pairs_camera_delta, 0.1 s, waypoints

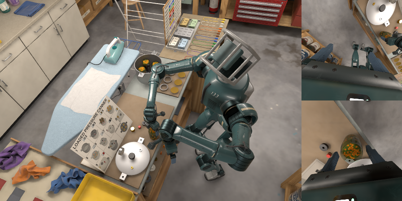R 15 196 1487, 10 60 79, 62 59 -52, 84. L 91 236 1052, 11 59 80, -23 -77 60, 110. Base. Camera 1409, -11 -60 -79

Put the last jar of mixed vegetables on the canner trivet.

R: position x=+0 y=+0 z=+0 rotation rx=+0.1 ry=+0.9 rz=-0.1 grip=-30 | L: position x=-1 y=-1 z=+1 rotation rx=-0.3 ry=-0.2 rz=+0.2 | base forward=+0 left=+0 turn_left=+0.0
